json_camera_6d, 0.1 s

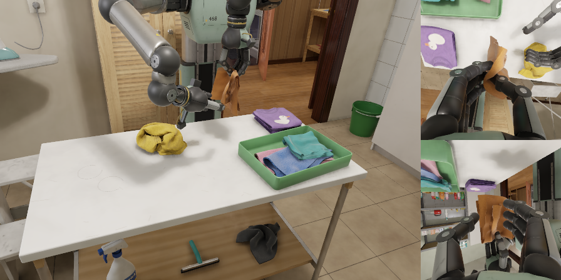R 9 -116 974, 57 4 82, -76 -34 55, 44, tips 0 -31 145, 23 31 147, 0 31 147, -23 31 146. L 75 -228 1014, -4 86 51, -91 18 -38, 0, tips 0 5 142, 23 -4 144, 0 -12 147, -23 -5 144. Base. Camera 1374, 3 -86 -51
{"right": {"position": [0.009, -0.116, 0.974], "rotation": [-0.302, 0.939, 0.162, -0.761, -0.340, 0.552], "gripper": 0.044, "thumb": [0.000, -0.031, 0.145], "index": [0.023, 0.031, 0.147], "middle": [0.000, 0.031, 0.147], "ring": [-0.023, 0.031, 0.146]}, "left": {"position": [0.075, -0.228, 1.014], "rotation": [0.420, 0.482, -0.769, -0.907, 0.182, -0.381], "gripper": 0.000, "thumb": [0.000, 0.005, 0.142], "index": [0.023, -0.004, 0.144], "middle": [0.000, -0.012, 0.147], "ring": [-0.023, -0.005, 0.144]}, "base": [0.000, 0.000, 0.000]}

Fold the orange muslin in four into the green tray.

{"right": {"position": [0.009, -0.134, 0.983], "rotation": [-0.245, 0.928, 0.282, -0.732, -0.368, 0.574], "gripper": 0.039, "thumb": [0.000, -0.028, 0.145], "index": [0.023, 0.028, 0.147], "middle": [0.000, 0.028, 0.147], "ring": [-0.023, 0.028, 0.146]}, "left": {"position": [0.075, -0.236, 1.010], "rotation": [0.420, 0.483, -0.769, -0.907, 0.182, -0.381], "gripper": 0.000, "thumb": [0.000, -0.002, 0.139], "index": [0.023, -0.004, 0.145], "middle": [0.000, -0.003, 0.144], "ring": [-0.023, -0.005, 0.145]}, "base": [0.000, 0.000, 0.000]}
